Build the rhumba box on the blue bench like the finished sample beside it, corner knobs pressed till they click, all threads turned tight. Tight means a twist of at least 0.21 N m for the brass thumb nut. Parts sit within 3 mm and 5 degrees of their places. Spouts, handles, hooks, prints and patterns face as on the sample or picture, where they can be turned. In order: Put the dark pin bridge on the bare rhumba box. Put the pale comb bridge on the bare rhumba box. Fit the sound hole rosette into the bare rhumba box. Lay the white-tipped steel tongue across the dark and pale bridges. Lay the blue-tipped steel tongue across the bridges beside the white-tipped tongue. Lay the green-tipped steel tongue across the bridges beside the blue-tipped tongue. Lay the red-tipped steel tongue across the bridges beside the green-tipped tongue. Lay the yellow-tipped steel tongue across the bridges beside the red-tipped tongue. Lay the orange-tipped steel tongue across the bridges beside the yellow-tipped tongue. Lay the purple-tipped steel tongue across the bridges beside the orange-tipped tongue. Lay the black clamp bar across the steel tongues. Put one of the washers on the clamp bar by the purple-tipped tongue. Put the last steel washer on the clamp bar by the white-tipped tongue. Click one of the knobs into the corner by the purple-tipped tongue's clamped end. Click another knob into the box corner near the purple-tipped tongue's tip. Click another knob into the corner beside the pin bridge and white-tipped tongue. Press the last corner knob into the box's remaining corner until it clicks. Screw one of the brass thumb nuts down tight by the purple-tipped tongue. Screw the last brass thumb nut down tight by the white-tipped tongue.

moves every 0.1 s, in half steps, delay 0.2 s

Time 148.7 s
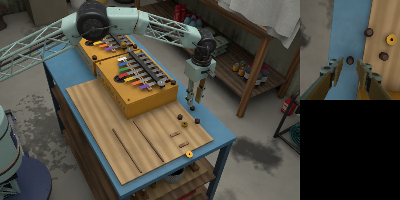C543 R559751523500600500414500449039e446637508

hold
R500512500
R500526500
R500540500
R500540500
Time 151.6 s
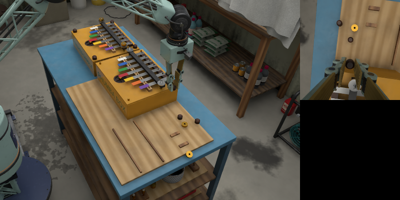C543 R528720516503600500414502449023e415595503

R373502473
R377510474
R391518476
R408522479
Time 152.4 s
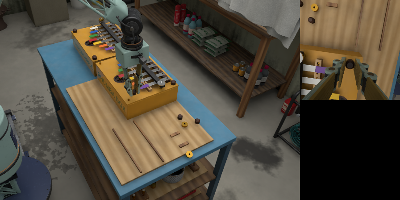C543 R484721507502600500414502449023e384570497

R498512499
R500506500
hold
hold
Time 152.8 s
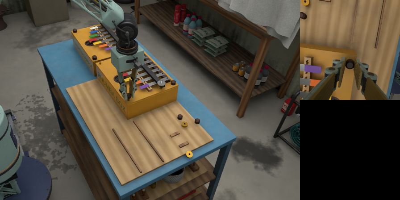C543 R478726505500600500414500449023e384570497

R500504500
R500508500
R500512500
R500512500
R500516500
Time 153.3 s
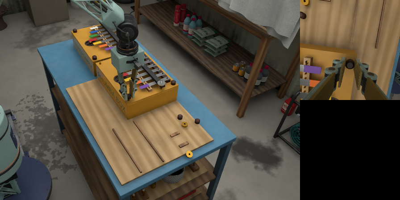C543 R478727505500600500414500449023e384571497

R500518500
R500522500
R500522500
R498528501
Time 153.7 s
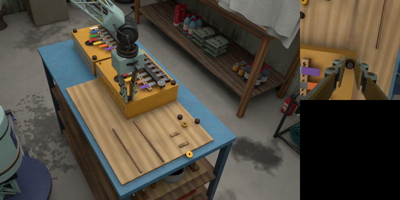C543 R478730505500600500414500449023e386572497

R499534502
R499536502
hold
hold
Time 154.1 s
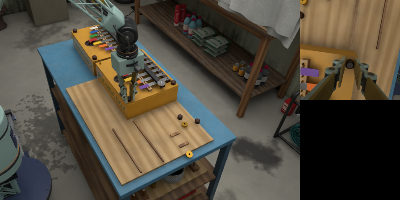C543 R478731505500600500414500449023e387572497

R499524502
R499514502
R499504502
R499498502
R499496502
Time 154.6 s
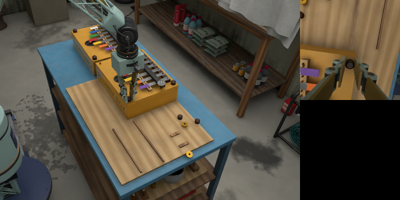C543 R478731505500600500414500449023e386572497

hold
hold
R499496502500502500511
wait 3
R502492499
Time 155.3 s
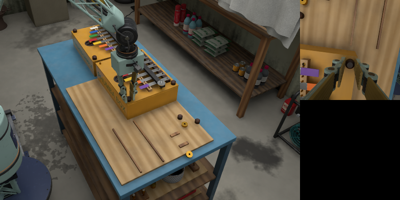C543 R478731505501600500414500450026e386572497

R502476499
R512464498500498500500
R529458498501494502500
R560470499501490502500
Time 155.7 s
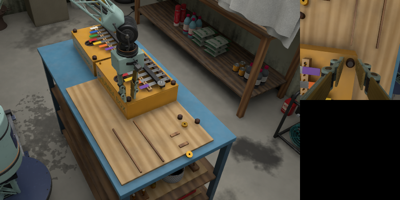C543 R478728505500600500413500450035e385571497

R591488498501486502500
R612512498500482500505
R620528495500480500500
R620538495499482498500
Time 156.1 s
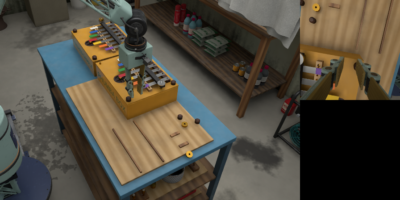C543 R489721505500600500417500444035e390574497

R622546495501482496500
R618554496501482496500
R611558496501482496500
R599560497500484494500
